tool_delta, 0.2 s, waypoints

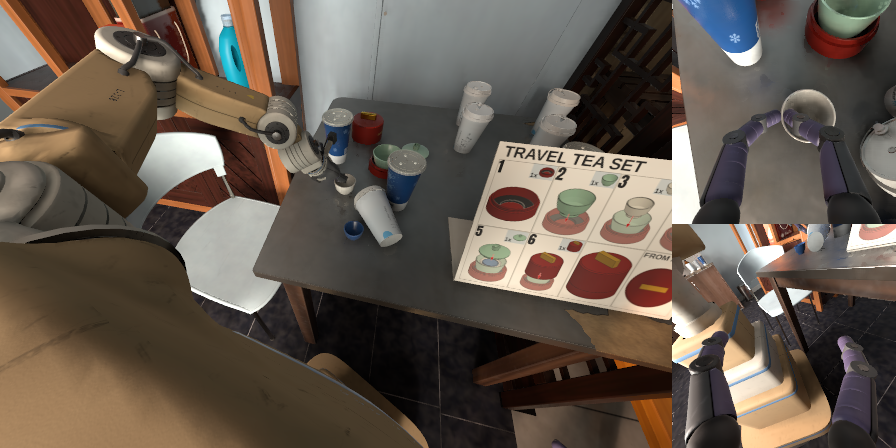R 308 509 -74, -68 27 68, 72 40 56, 126, tips 0 -74 146, 0 74 147. L -2 485 560, 31 77 56, 88 0 -48, 0, tips 0 7 147, 0 -10 147. Base. Camera 1287, 0 78 62, 100 0 0

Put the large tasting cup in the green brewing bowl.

R500500500500500500500t500500500i500500500 L509500491500500500499t500494497i500509496 B500500500
